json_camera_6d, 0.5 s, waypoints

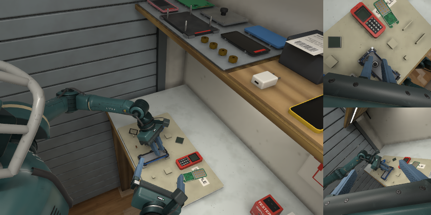R -2 177 644, 10 -49 86, 89 42 14, 110. L -10 179 978, 35 83 43, -50 56 -66, 23. Base. Camera 832, 2 -76 -65
{"right": {"position": [-0.002, 0.177, 0.644], "rotation": [0.436, -0.760, -0.483, 0.895, 0.423, 0.143], "gripper": 0.110}, "left": {"position": [-0.010, 0.179, 0.978], "rotation": [0.788, -0.016, -0.615, -0.504, 0.555, -0.661], "gripper": 0.023}, "base": [0.000, 0.000, 0.000]}

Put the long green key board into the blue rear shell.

{"right": {"position": [-0.002, 0.177, 0.643], "rotation": [0.436, -0.760, -0.483, 0.895, 0.423, 0.143], "gripper": 0.110}, "left": {"position": [0.049, 0.190, 0.929], "rotation": [0.961, -0.096, -0.259, -0.139, 0.644, -0.752], "gripper": 0.049}, "base": [0.000, 0.000, 0.000]}
